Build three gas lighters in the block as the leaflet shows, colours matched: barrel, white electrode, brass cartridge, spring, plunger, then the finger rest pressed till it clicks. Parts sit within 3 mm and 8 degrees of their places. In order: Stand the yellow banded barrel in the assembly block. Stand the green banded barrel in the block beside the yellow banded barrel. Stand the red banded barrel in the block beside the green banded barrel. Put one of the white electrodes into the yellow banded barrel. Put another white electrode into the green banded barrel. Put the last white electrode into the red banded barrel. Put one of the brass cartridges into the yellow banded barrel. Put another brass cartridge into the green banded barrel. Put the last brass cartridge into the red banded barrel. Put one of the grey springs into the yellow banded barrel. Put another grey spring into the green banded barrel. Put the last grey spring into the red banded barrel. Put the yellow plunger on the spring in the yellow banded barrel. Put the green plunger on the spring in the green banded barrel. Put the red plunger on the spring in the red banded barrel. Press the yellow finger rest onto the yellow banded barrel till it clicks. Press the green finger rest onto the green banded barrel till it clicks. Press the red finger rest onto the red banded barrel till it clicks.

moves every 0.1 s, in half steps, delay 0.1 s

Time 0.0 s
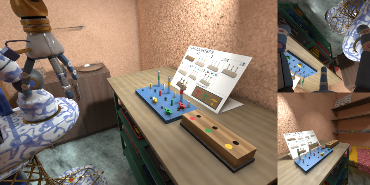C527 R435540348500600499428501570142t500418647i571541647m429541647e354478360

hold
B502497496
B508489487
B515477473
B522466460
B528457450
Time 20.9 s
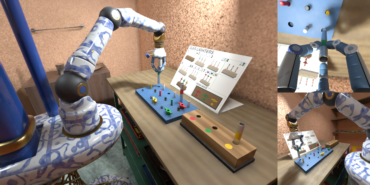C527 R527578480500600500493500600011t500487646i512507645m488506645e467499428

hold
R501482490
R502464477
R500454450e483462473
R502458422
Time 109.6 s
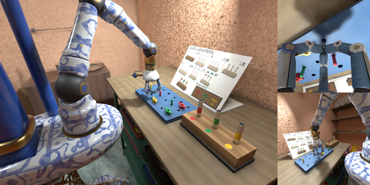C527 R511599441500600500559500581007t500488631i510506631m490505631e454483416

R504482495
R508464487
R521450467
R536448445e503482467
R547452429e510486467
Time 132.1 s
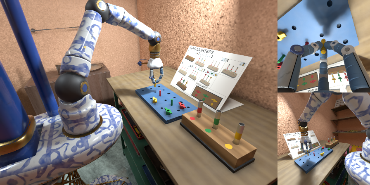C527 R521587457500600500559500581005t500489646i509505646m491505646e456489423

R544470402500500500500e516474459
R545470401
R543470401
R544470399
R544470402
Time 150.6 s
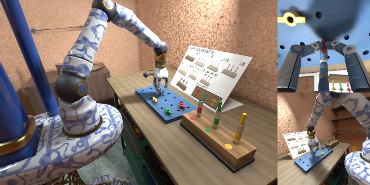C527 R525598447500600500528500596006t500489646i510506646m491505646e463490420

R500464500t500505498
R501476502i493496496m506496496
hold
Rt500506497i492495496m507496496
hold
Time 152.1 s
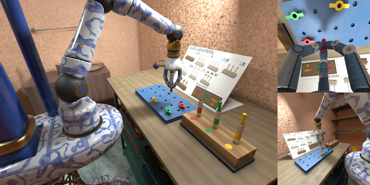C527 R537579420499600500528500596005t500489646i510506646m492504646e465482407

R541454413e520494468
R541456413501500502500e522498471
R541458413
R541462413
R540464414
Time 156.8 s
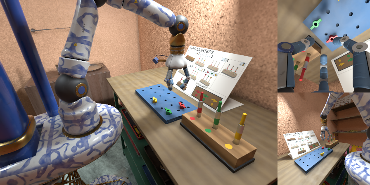C527 R534572406499600501576500565046t500469646i527516646m473516646e460477401

R463530546500536500500
R464530543500536500500
R465530542500536500500
R467532541500534500500
R466534539500532500500
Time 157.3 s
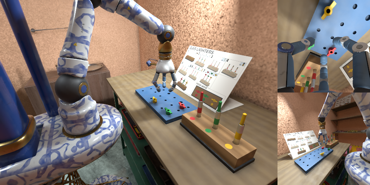C527 R525580417500600500593500537046t500469646i527516646m473516646e455478406

R464540540500522500500
R464546540
R475546531500502500500
R486538519e502514525
R494522509e502510518
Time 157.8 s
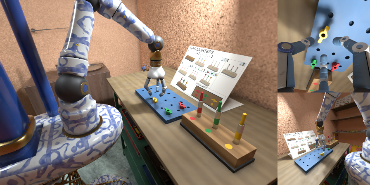C527 R516591427500600500598500521046t500469646i527516646m473516646e452480413

hold
hold
hold
hold
R499514498t500502500i498499500m502499500
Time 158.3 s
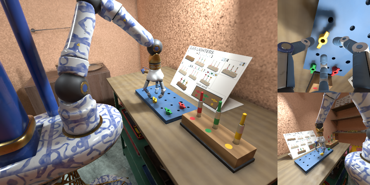C527 R515594429500600500598500521046t500469646i527516646m473516646e452482415

R497530499500498500500i497498499m503498499
R497534499t500507498i491495497m509495497
R500528500t500504500i497498500m503498500
R502518499t500508500i494496501m506496501
R500508500t500509501i493496502m507496502
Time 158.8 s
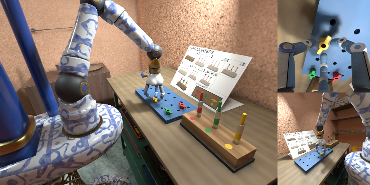C527 R515601428500600500598500522033t500474645i521512645m479512645e455484417

Rt500511501i491495501m509495501
Rt500503499i496498498m504498498
Rt500507496i491494494m509494494
Rt500512493i486490490m514491490
R500496500t500513493i487490491m512491492
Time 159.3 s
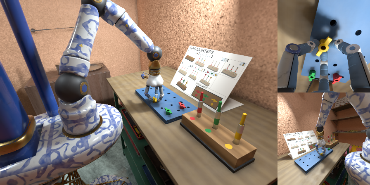C527 R515602428500600500598500522021t500480647i515510646m486509646e455484418

R500490500t500514493i487489492m511492494
R500484500
R500480500i488489493
R500478500i488488493
R500482500
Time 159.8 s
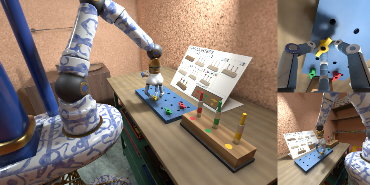C527 R515599428500600500598500522018t500481646i514510645m487508644e454483416

R500488500t500514493m510491494
hold
hold
Rt500514494i489487492m509491495
R501500497
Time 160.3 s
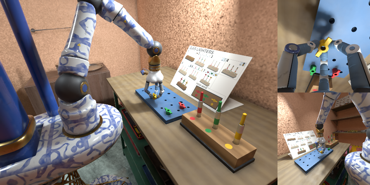C527 R515596428500600500598500522017t500481646i514509645m487508644e453482415

R505494482
R510484465501498502500
R517476441501496502500
R523470425501494502500
R527466413499494503500e512486464
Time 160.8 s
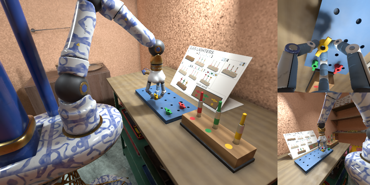C527 R517593421500600501597500524018t500481646i514508645m488507645e454480411

R533462407499496503500t500516492i489487492m507491495e514488467
R535460408499494503500
R537460407499494503500
R539462410499494503500
R542462411499494503500
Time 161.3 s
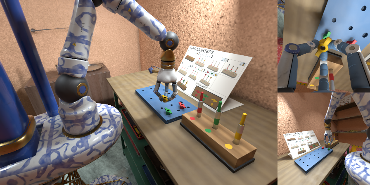C527 R526583397497600501596502529018t500481646i514508645m488507645e459476400

R545462411498494501500
R547460414500494500500i490486493m506492496e538512485
R551460417501494502500
R555462419499494503500
R562462419499496503500
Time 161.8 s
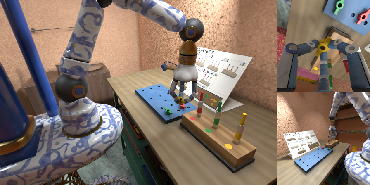C527 R537573374495600502594504534018t500481646i514508645m487507645e469478395

R566462426499496503500
R571462432500494500500
R576464434500494500500i491486492m505492496
R578466437500494500500
R579472439501494502500
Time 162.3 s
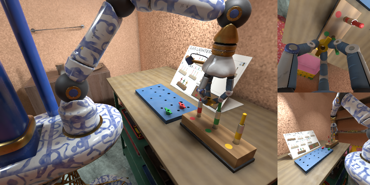C527 R555562354492600501592506539018t500481646i514508646m487507645e487488387

R574482445
R564494451500498500500m504492497
R545508466
R527520480
R513516491501500497500
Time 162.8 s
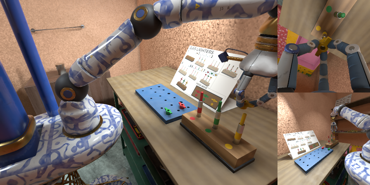C527 R573559341490600501591508542018t500480646i514508645m487507645e504504371

hold
hold
hold
R499504503496500498500t501517491i492487493m503491497
R499510503493500497500
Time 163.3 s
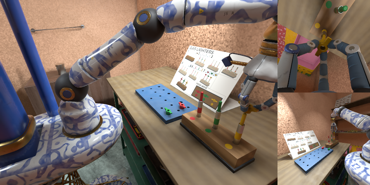C527 R574561339491600502591507542018t500480646i514508645m487507645e505506370

R499516503494500499500
R500524500e504506517
R500530500
R500530500
R500526500
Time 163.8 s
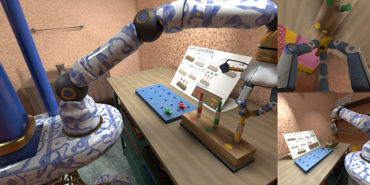C527 R574567340492600498591508541018t500480646i514508645m487507645e505506375

R500524500
R499518503
R500512500
R500510500
R500510500
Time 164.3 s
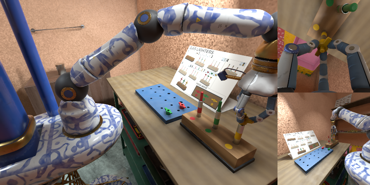C527 R574572340492600498591508541018t500480646i514508645m487507645e505506375

R500508500
R500508500
hold
hold
hold
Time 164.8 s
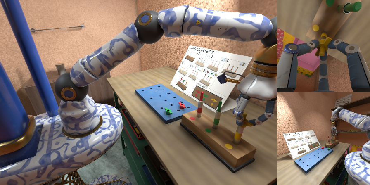C527 R574574340492600498591508541018t500480646i514508645m487507645e506507376

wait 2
R499508498t500529482i481481484m516485488
R499516498t500539471i468475469m529478474
R500518500t500540468i466474465m531477470
R500518500i466473464
R500520500t500536472
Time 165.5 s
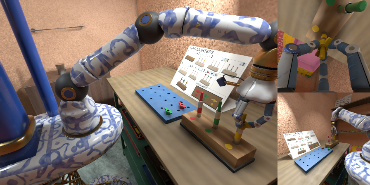C527 R574577340492600498591508541016t500482645i513509645m488507645e506507376

R498522501i466472464m530477472
R500526500
R500530500t500534477i462477463m536479464
R500532500
R501532502
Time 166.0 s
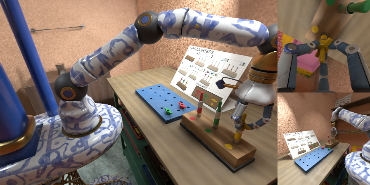C527 R574578340493600498591507541015t500482644i513509644m488507644e506507376

R503532501499502503500
R501530502
R501518502
R501508502501500502500
R503498501
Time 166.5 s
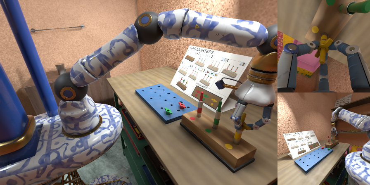C527 R574579340493600498591507541015t500482644i512510644m489507643e506508376

R500490500
R500486500
R500484500
hold
R500498500
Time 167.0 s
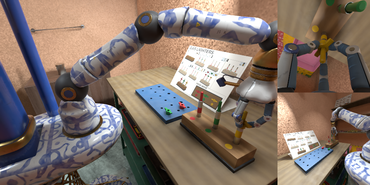C527 R574576340493600498591508541015t500482644i511511644m488507644e506507376

hold
hold
hold
hold
hold
hold
